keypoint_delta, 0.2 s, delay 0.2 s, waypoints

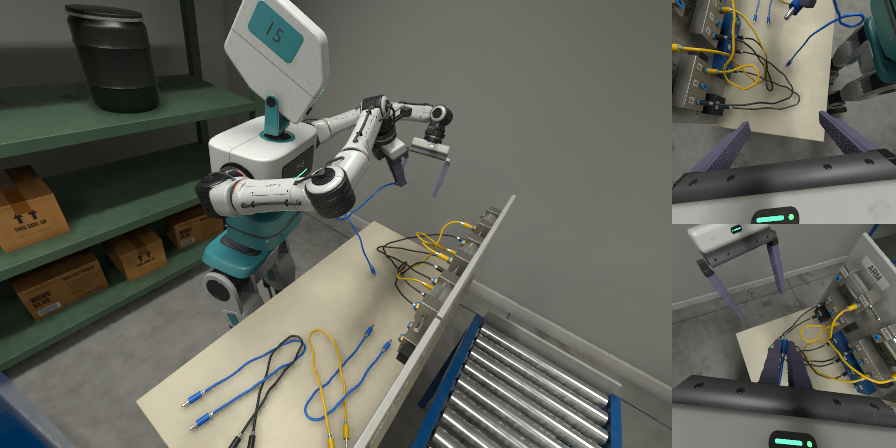R 262 430 853, 51 83 21, 38 0 -93, 12. L 365 513 976, -16 91 -38, -92 0 38, 128. Base. Camera 764, 8 59 80, 99 -14 0

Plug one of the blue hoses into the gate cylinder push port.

R546437508522501424493501444 L500500501495500499504500497 B500500500
